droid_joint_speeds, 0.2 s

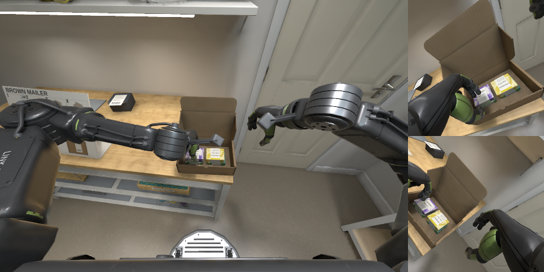R joints 71 57 -51 138 63 -93 56, 404 -177 1096, 7 0 -100, 97 24 7, 52, tips 15 14 124, 23 81 125, 6 81 125, -10 40 66, -21 40 59. L joints 91 30 -96 131 47 -88 106, 400 34 1002, 3 -11 -99, -100 0 -3, 30, tips 15 -22 125, 24 -67 126, 6 -67 126, -10 -40 66, -22 -39 60. Torso joints 457. Base. Head 0 48. Camera 101 -1 1424, 67 0 -74, 0 -100 0

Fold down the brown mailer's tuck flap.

[0.27, -0.44, -0.06, -0.03, -0.21, -0.34, 0.37, 0.56, 0.000, 0.018, -0.004, 0.000, -0.021, 0.000, 0.000, -0.022, -0.005, 0.000, 0.000, 0.000, -0.002, 0.000, -0.005, -0.18, 0.34, 0.19, 0.29, -0.28, 0.16, 0.47, 0.85, 0.000, -0.032, 0.000, 0.000, 0.002, 0.001, 0.000, 0.003, 0.001, 0.000, 0.000, 0.000, 0.000, 0.000, 0.000, 0.000, 0.000, 0.000, 0.00, 0.00, 0.00]
